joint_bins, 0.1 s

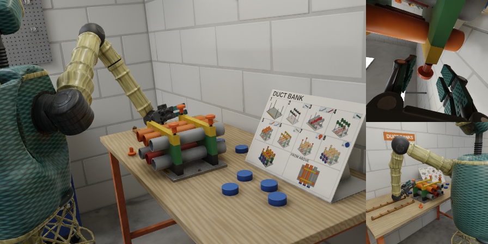R joints 123 -16 -18 115 -54 -93 158, 511 -455 179, -54 -79 29, 82 -57 0, 55. Torso joints 567. Base. Camera -927 -949 526, 92 30 -25, 29 -95 -10

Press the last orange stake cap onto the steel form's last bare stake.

130 129 131 128 129 126 120 125 128 128 128 128
